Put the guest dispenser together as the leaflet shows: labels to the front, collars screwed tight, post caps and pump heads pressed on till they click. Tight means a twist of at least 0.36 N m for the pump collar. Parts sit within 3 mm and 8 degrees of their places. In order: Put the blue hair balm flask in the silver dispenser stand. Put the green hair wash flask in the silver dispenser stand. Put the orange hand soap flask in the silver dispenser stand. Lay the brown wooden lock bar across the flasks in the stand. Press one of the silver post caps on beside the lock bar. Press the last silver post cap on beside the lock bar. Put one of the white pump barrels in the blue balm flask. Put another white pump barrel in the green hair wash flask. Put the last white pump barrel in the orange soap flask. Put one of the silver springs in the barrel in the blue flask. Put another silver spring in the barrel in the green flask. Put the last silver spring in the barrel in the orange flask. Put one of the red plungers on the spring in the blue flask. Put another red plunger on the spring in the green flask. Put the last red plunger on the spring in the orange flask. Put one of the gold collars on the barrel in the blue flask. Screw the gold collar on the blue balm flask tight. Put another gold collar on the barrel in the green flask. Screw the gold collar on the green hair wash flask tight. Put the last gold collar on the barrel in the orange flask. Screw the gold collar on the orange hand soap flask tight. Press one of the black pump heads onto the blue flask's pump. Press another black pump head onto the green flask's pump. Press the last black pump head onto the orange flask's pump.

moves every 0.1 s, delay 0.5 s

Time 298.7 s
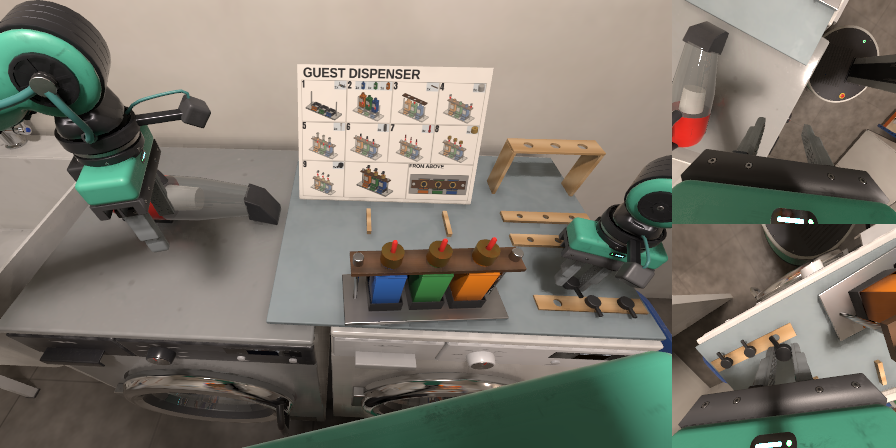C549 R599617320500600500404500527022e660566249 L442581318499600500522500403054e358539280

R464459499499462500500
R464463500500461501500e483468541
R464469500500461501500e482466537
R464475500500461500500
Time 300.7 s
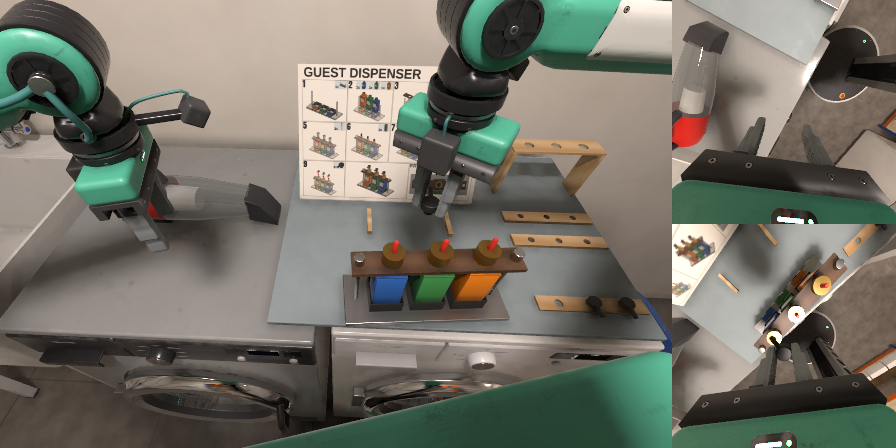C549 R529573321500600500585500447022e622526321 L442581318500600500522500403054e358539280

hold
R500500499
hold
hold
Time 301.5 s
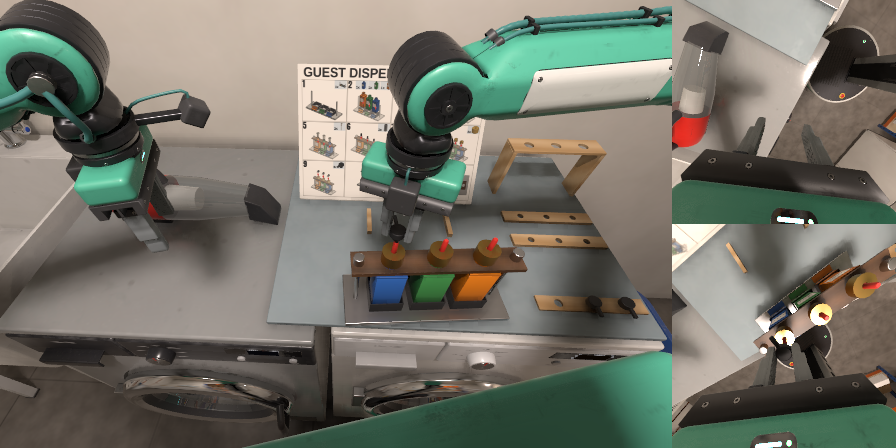C549 R522587321500600501592500461022e614531328 L442581318500600500522500403054e358539280

R502503497500499500500
R502505497
R501506498
R500509498
R500511499
R500512499
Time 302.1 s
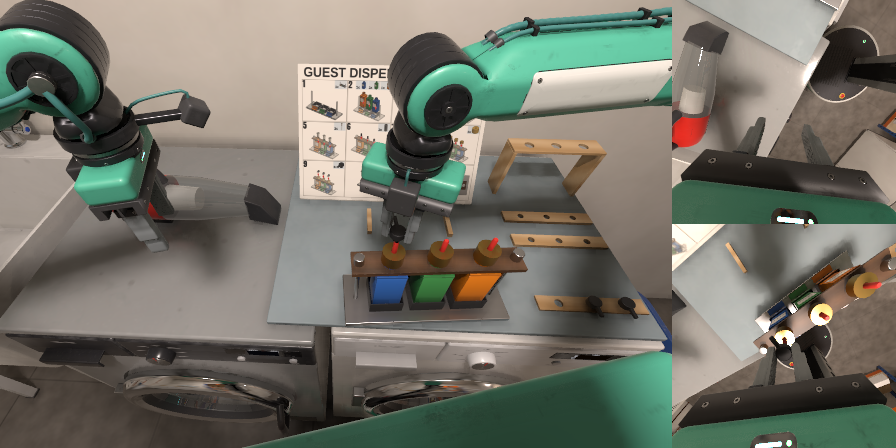C549 R522588321500600501592500461022e615531328 L442581318500600500522500403054e358539279

R501512499
R501509498
hold
hold
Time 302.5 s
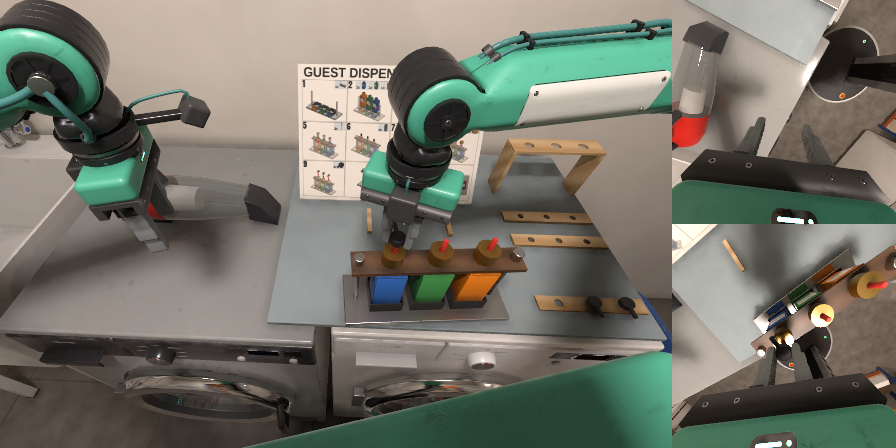C549 R522591321500600501592500462022e615533328 L442581318500600500522500403054e358539280

hold
R501507499
R501506499
R501503499
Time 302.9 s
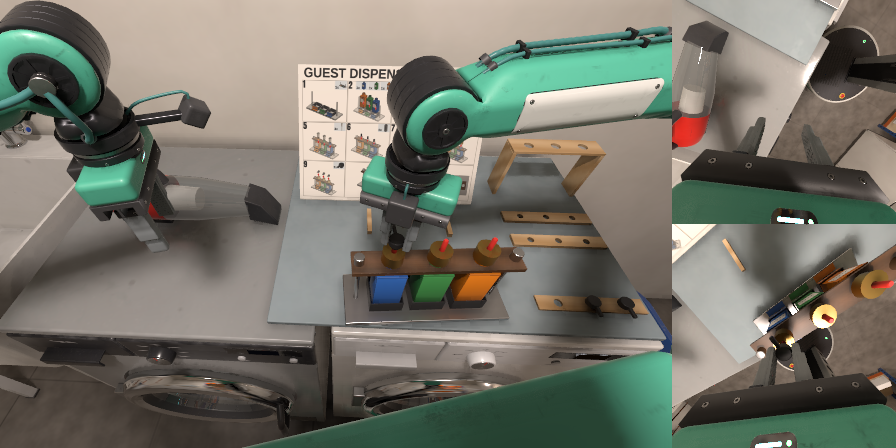C549 R522592321500600502592501462022e615534329 L442581318500600500522500403054e358539280

R501501499
R501499499
R501498498
hold
hold
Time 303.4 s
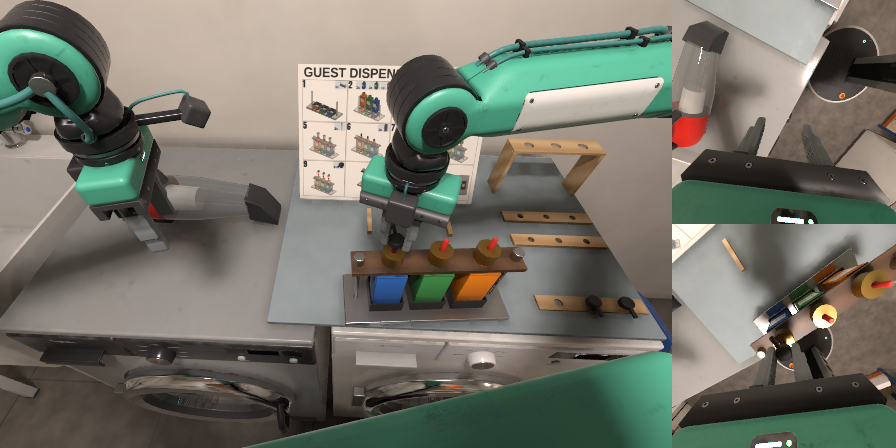C549 R522592321500600501592501462022e615534329 L442581318500600500522500403054e358539280

hold
R500499499500500500516
hold
hold
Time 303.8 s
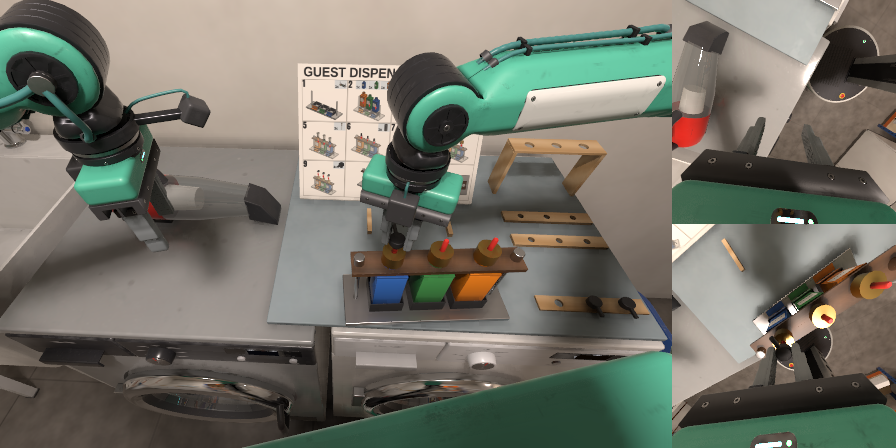C549 R522591321500600501592500462022e615534328 L442581318500600500522500403054e358539279

hold
R500498499
R501495499
R505488498500503500500
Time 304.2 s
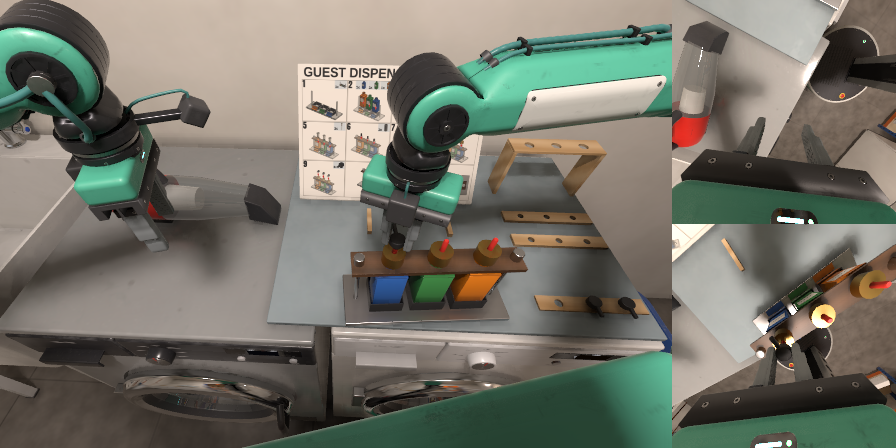C549 R522591321500600501592500462032e615534328 L442581318500600500522500403054e358539279

R512479498500508500500e511491489
R523479498500517500500e523491480
R534489498500528500500
R542497498500535499500
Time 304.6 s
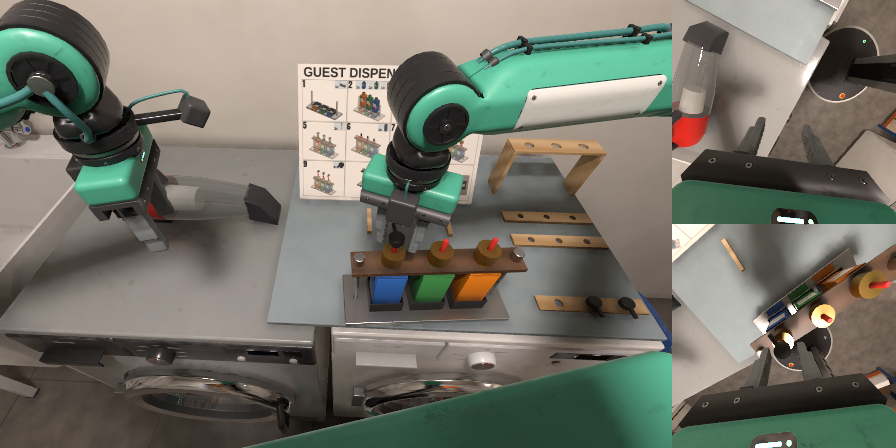C549 R522591321500600501592500462038e615534328 L442581318500600500522500403054e358539279

R546499498500537499500
R546500497500537500500
R546501497500537500500
R546502497500537499500
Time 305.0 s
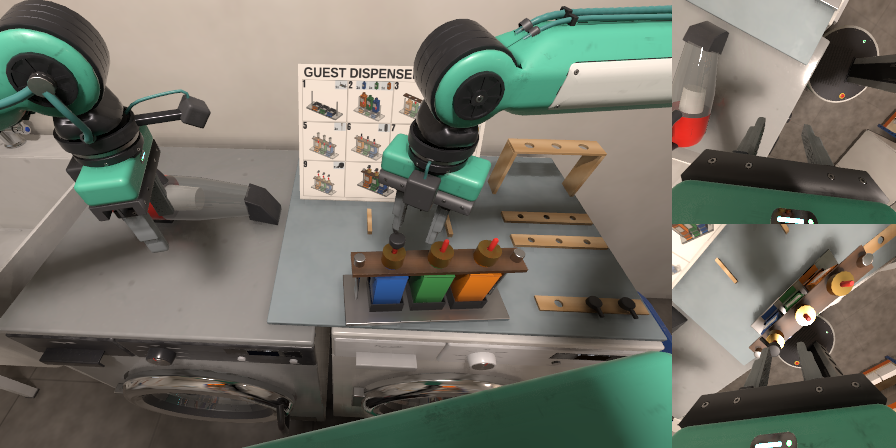C549 R529584320500600501584501446038e621531323 L442581318500600500522500403054e358539279

R546505497499538499500
R545509498500538499500
R545513498500537499500
R546517498500537499500
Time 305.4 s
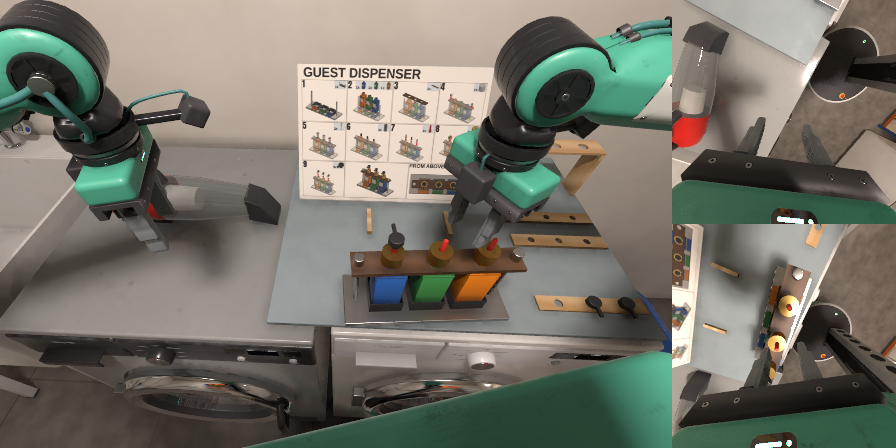C549 R548584320500600501544501410038e638536308 L442581318500600500522500403054e358539279

R546520497500537499500
R545524497500536499500
R543528497500535499500e507522453
R542531498500534499500e505522455
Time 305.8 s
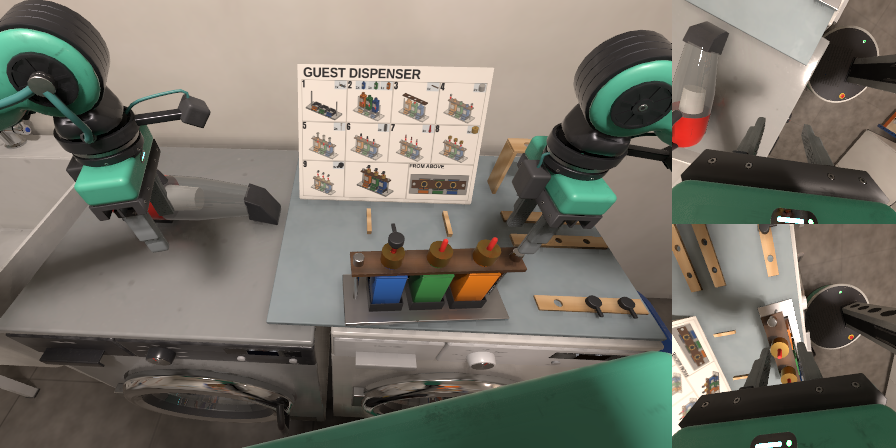C549 R568587320500600500490500401038e651547288 L442581318500600500522500403054e358539280

R541532498500534500500e502519457
R541532498500534499500e501514460
R541532497500533499500e499512463
R539531497501533499500
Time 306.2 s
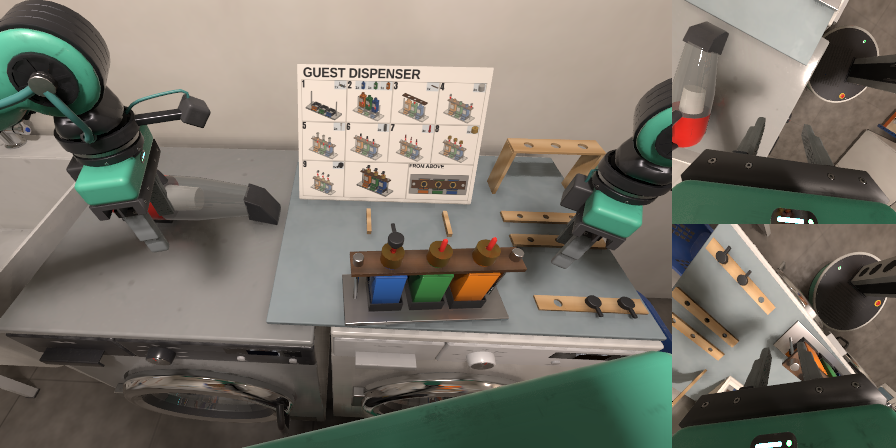C549 R587597319500600500440500420038e659557266 L442581318500600500522500403054e358539280

R539531497501533499500
R532528498500526499500
R519523498500515499500e499502490
R507516499501506499500e499503497
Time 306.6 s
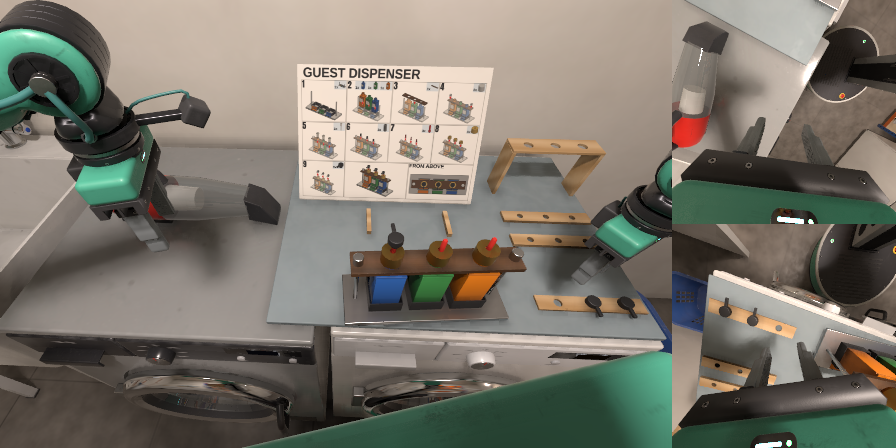C549 R605611319500600499409500459038e660566247 L442581318500600500522500403054e358539280

R501508499
R500502499500500500500
hold
hold
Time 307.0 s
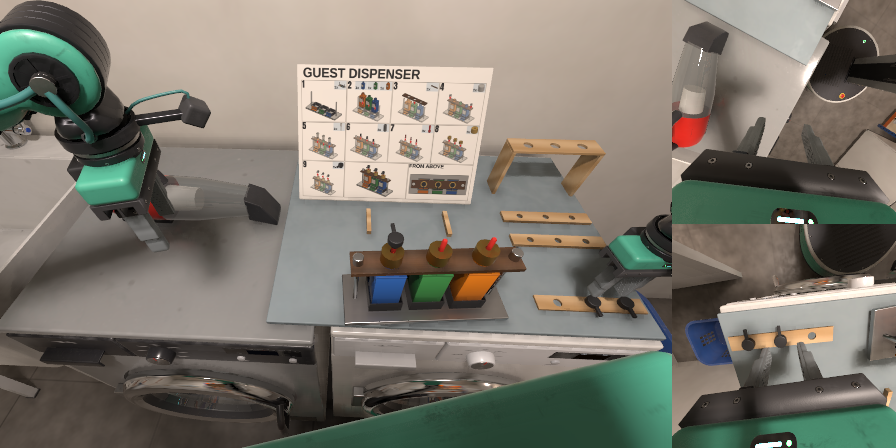C549 R620624319500600499400500500038e659568235 L442581318500600500522500403054e358539280

hold
hold
hold
hold
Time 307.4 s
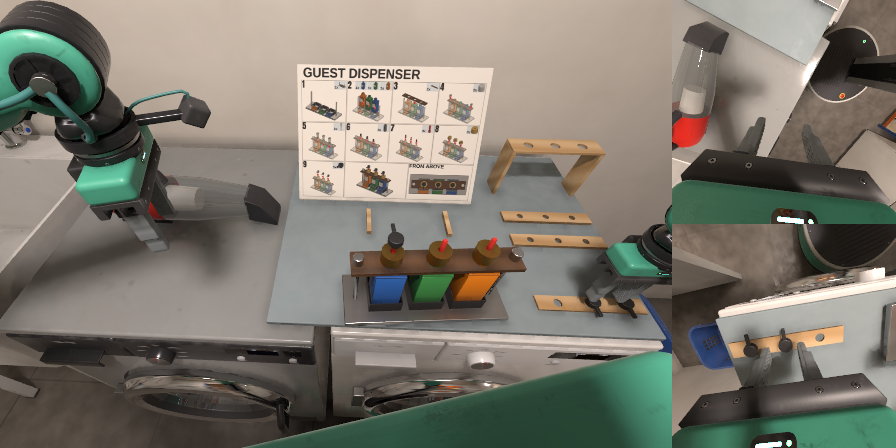C549 R621628319500600500400500503038e658569233 L442581318500600500522500403054e358539280

R498504501
R498510502501501500500
R499516502
R499518501
R499513500
R499506499
hold
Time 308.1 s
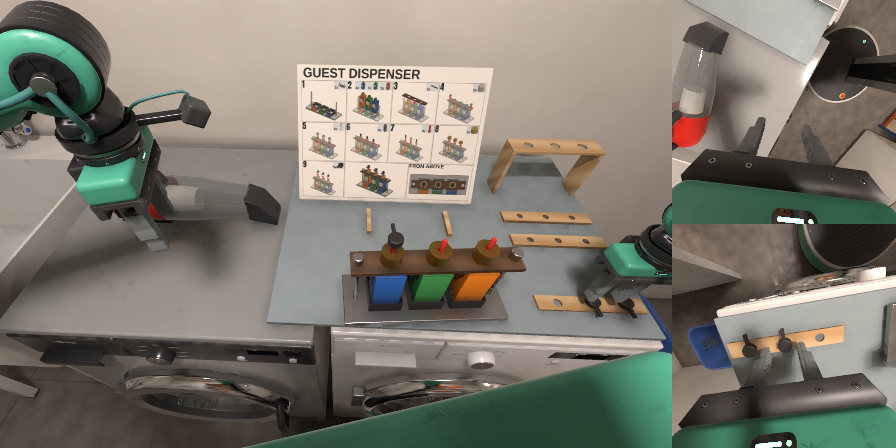C549 R620629319500600500400500503038e659569234 L442581318500600500522500403054e358539280

hold
hold
R499499499500500500474
hold
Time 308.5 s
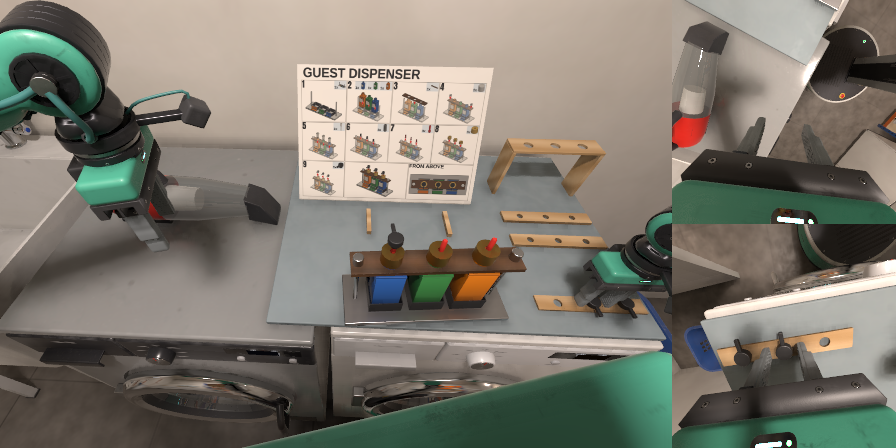C549 R620635320500600500400500504038e659567236 L442581318500600500522500403054e358539280

hold
hold
R500497499
R500494499
R493484499500494500500e500503502
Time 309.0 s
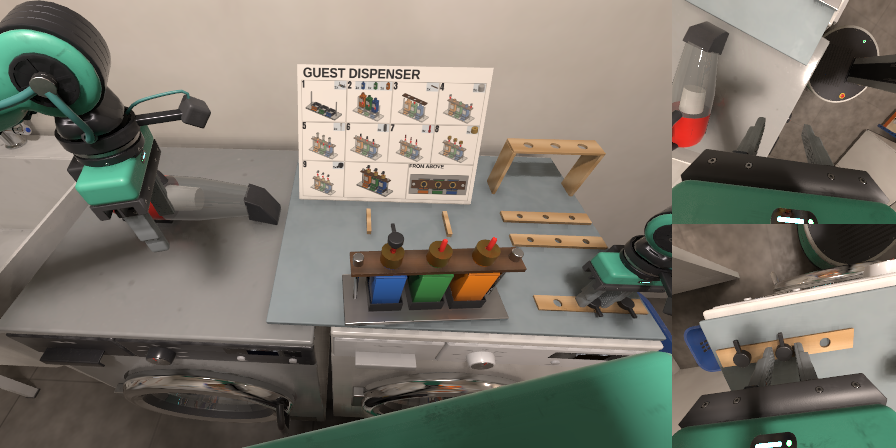C549 R620636320500600500400500504023e659567236 L442581318500600500522500403054e358539280

R483472499500482500500e501501506
R474463500500471500500e502498514
R468459501500464500500e502497522
R466458501500462500500
R465458501500461500500
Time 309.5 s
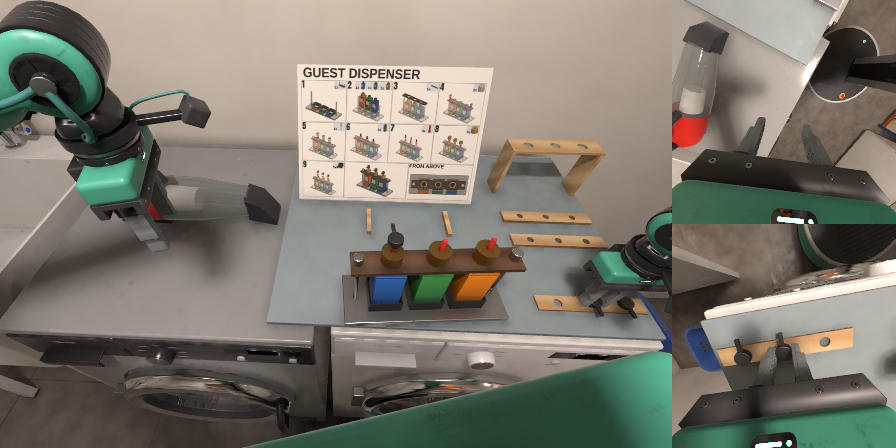C549 R620635320500600500400500504022e659567236 L442581318500600500522500403054e358539280

R465459500500461500500
R465459500500461501500
R465461500500461501500
R465464500500461500500
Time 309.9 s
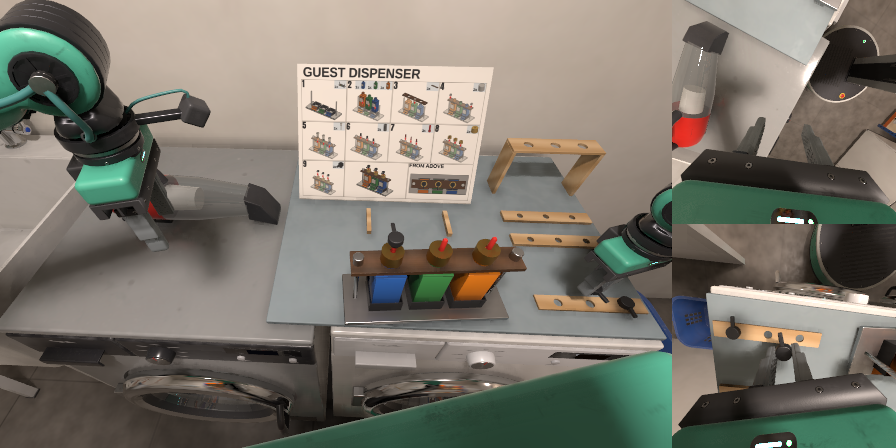C549 R611621320500600500406500467022e659567240 L442581318499600500522500403054e358539280

R465468500500461500500
R465473500499461500500
R466479500500461501500
R466484500500461501500
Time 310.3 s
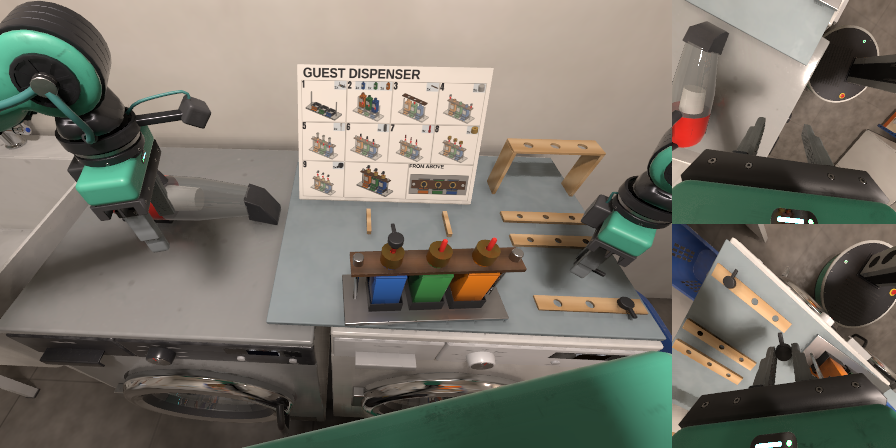C549 R596604320500600501439501421022e660563253 L442581318499600500522500403054e358539280

R466488500500461501500e485478537
R465491500500461500500
R466494500500461500500
R465497500500461501500
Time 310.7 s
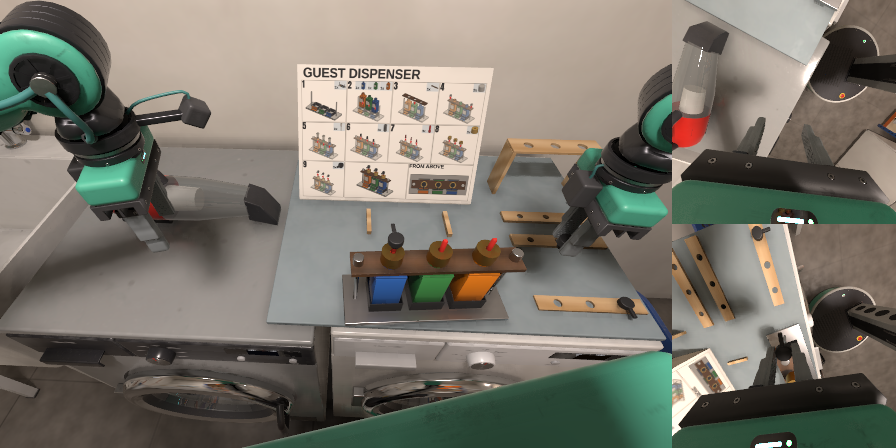C549 R582590321501600500492500400022e658555270 L442581318499600500522500403054e358539280

R466498500500461501500
R466499500500461501500
R466499500500461501500e474485534
R466499500500461501500e474485532
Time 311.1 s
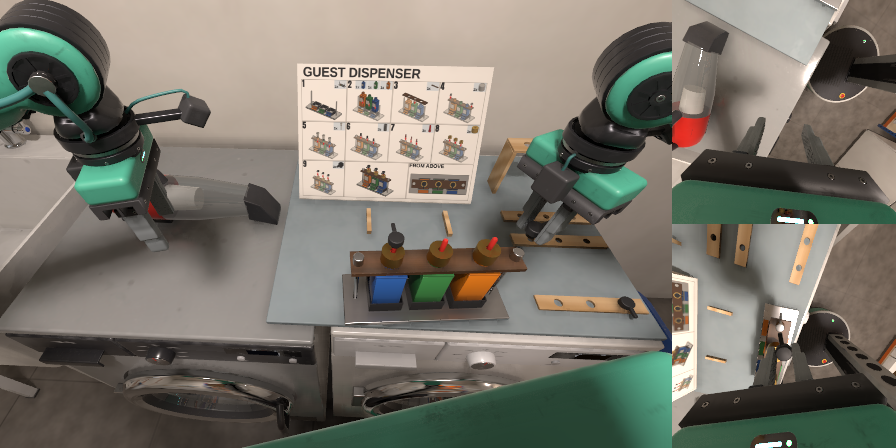C549 R568585321501600500548500412022e652546286 L442581318499600500522500403054e358539280

R471502499501467500500
R480506499501477500500
R489507499500487501500
R496506499
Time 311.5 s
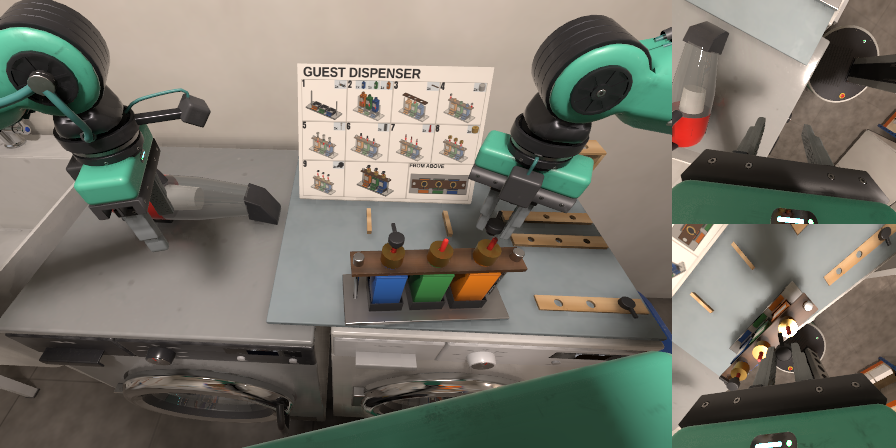C549 R553584321501600500588499453022e643540301 L442581318499600500522500403054e358539280

R500503499500499500500
hold
hold
hold
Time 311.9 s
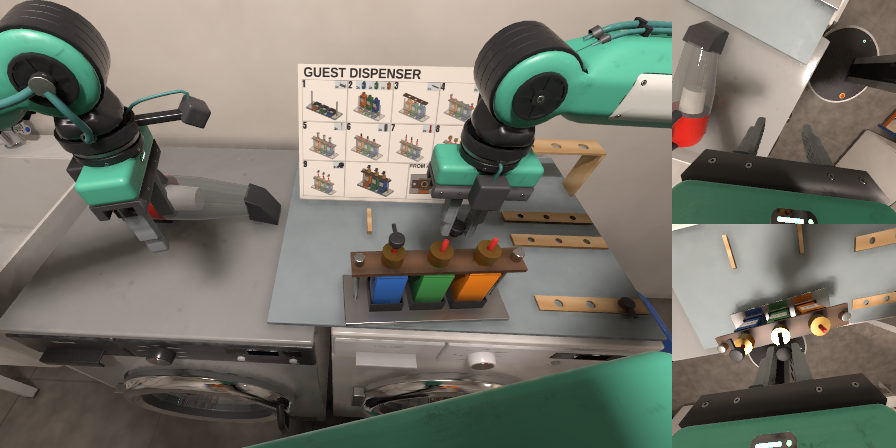C549 R542586321501600501600499499022e634535312 L442581318500600500522500403054e358539280

hold
hold
R501501499
R501503499500499500500
